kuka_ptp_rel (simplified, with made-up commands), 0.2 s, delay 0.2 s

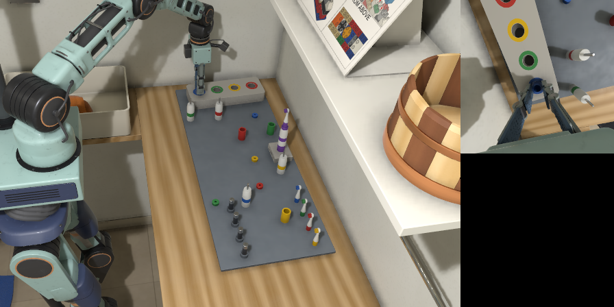R joints -44 66 3 60 -4 54 47, 487 461 72, 1 0 -100, 1 -100 0, 23. Torso joints 435. Base. Camera 204 -951 1132, 20 69 -69, 97 -22 6

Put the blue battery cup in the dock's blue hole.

PTP_REL {A1 0.02, A2 -0.13, A3 0.01, A4 0.21, A5 0.00, A6 -0.11, A7 -0.01}
GRIP(35.5)
